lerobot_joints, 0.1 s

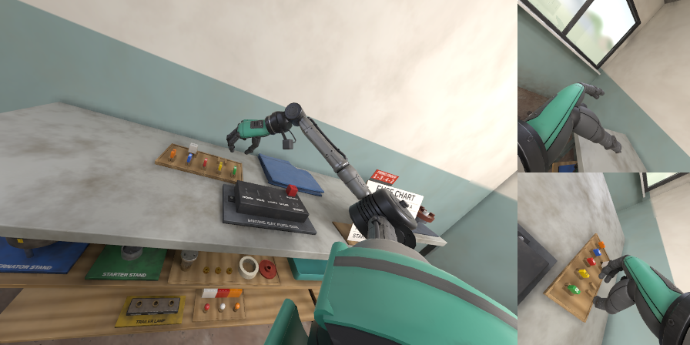R joints 116 98 -72 90 105 -67 -62, 544 -573 882, 33 -34 -88, 73 69 1, 36, tips 15 21 125, 24 72 125, 6 72 126, -10 40 65, -21 39 60. L joints 51 19 -28 145 -17 -75 112, 567 79 1001, 77 -64 -2, -63 -75 -20, 96, tips 15 12 123, 24 -105 124, 6 -106 125, -10 -40 66, -21 -39 60. Torso joints 58. Base. Head -59 14. Camera 236 -81 1094, 35 -84 -42, -78 -51 35
{"right_j1.pos": 115.8, "right_j2.pos": 98.1, "right_j3.pos": -71.7, "right_j4.pos": 89.8, "right_j5.pos": 105.0, "right_j6.pos": -66.8, "right_j7.pos": -61.7, "right_grip.pos": 38, "right_thumb_x.pos": 14.5, "right_thumb_y.pos": 21.0, "right_thumb_z.pos": 124.6, "right_index_x.pos": 23.7, "right_index_y.pos": 72.3, "right_index_z.pos": 125.2, "right_middle_x.pos": 6.1, "right_middle_y.pos": 72.2, "right_middle_z.pos": 125.6, "right_ring_x.pos": -10.0, "right_ring_y.pos": 40.3, "right_ring_z.pos": 65.5, "right_little_x.pos": -21.4, "right_little_y.pos": 39.1, "right_little_z.pos": 59.9, "left_j1.pos": 51.1, "left_j2.pos": 19.0, "left_j3.pos": -27.8, "left_j4.pos": 144.5, "left_j5.pos": -17.1, "left_j6.pos": -74.6, "left_j7.pos": 112.2, "left_grip.pos": 100, "left_thumb_x.pos": 15.1, "left_thumb_y.pos": 12.3, "left_thumb_z.pos": 123.0, "left_index_x.pos": 23.9, "left_index_y.pos": -105.4, "left_index_z.pos": 124.4, "left_middle_x.pos": 5.9, "left_middle_y.pos": -106.2, "left_middle_z.pos": 125.3, "left_ring_x.pos": -10.1, "left_ring_y.pos": -40.3, "left_ring_z.pos": 66.2, "left_little_x.pos": -21.3, "left_little_y.pos": -39.5, "left_little_z.pos": 59.7, "t1.pos": 57.7, "forward.pos": 0.0, "left.pos": 0.0, "turn_left.pos": 0.0, "pan.pos": -59.4, "tilt.pos": 13.8}

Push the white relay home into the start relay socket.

{"right_j1.pos": 114.2, "right_j2.pos": 88.6, "right_j3.pos": -70.3, "right_j4.pos": 83.5, "right_j5.pos": 100.0, "right_j6.pos": -65.4, "right_j7.pos": -58.2, "right_grip.pos": 38, "right_thumb_x.pos": 14.7, "right_thumb_y.pos": 21.1, "right_thumb_z.pos": 124.6, "right_index_x.pos": 24.0, "right_index_y.pos": 71.5, "right_index_z.pos": 125.2, "right_middle_x.pos": 6.1, "right_middle_y.pos": 71.9, "right_middle_z.pos": 125.6, "right_ring_x.pos": -10.1, "right_ring_y.pos": 40.0, "right_ring_z.pos": 65.4, "right_little_x.pos": -21.1, "right_little_y.pos": 39.2, "right_little_z.pos": 60.0, "left_j1.pos": 51.1, "left_j2.pos": 19.0, "left_j3.pos": -27.7, "left_j4.pos": 144.5, "left_j5.pos": -17.0, "left_j6.pos": -74.5, "left_j7.pos": 112.2, "left_grip.pos": 100, "left_thumb_x.pos": 15.0, "left_thumb_y.pos": 12.0, "left_thumb_z.pos": 123.1, "left_index_x.pos": 23.1, "left_index_y.pos": -105.7, "left_index_z.pos": 124.2, "left_middle_x.pos": 6.0, "left_middle_y.pos": -106.2, "left_middle_z.pos": 125.3, "left_ring_x.pos": -10.5, "left_ring_y.pos": -40.8, "left_ring_z.pos": 66.3, "left_little_x.pos": -21.5, "left_little_y.pos": -38.8, "left_little_z.pos": 60.3, "t1.pos": 57.7, "forward.pos": 0.1, "left.pos": 0.0, "turn_left.pos": 0.0, "pan.pos": -59.4, "tilt.pos": 13.8}
